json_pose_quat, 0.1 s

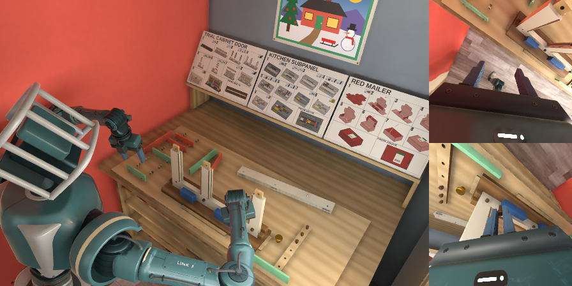R 510 -302 159, 34 11 -93, -73 65 -19, 11. L 404 137 290, 24 0 -97, 36 -93 9, 66. Base. Camera -204 -743 1154, 62 50 -61, 64 -77 3
{"right": {"position": [0.510, -0.302, 0.159], "rotation": [0.182, -0.417, 0.890, -0.022], "gripper": 0.011}, "left": {"position": [0.404, 0.137, 0.290], "rotation": [0.025, 0.975, 0.186, 0.120], "gripper": 0.066}, "base": [0.000, 0.000, 0.000]}

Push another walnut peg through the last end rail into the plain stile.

{"right": {"position": [0.504, -0.275, 0.168], "rotation": [0.208, -0.478, 0.852, -0.051], "gripper": 0.000}}
